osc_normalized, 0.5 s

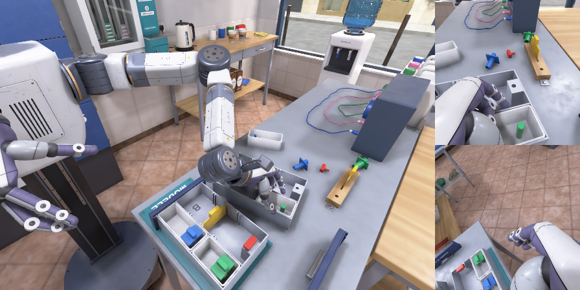R 433 44 1171, 39 73 -56, 67 -64 -36, 96, tips 15 -12 123, 21 106 124, 4 106 125, -13 107 122, -28 104 102. L 608 408 946, 57 12 -81, 22 -98 1, 41, tips 15 -8 125, 15 -84 125, 6 -44 63, -10 -42 56, -22 -42 51. Base. Camera 744 37 1424, -55 56 -62, 71 70 -1

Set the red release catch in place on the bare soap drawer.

[0.000, 0.000, 0.000, 0.000, 0.000, 0.000, -1.00, 0.000, 0.000, 0.000, 0.000, 0.000, 0.000, 0.000, 0.000, 0.000, 0.000, 0.000, 0.000, 0.000, 0.000, 0.000, 0.000, -0.001, 0.124, 0.000, 0.000, 0.000, 0.15, 0.000, -0.006, 0.000, 0.000, -0.006, 0.000, 0.000, 0.006, 0.048, 0.003, 0.015, 0.037, 0.001, 0.006, 0.030, 0.000, 0.000, 0.000]
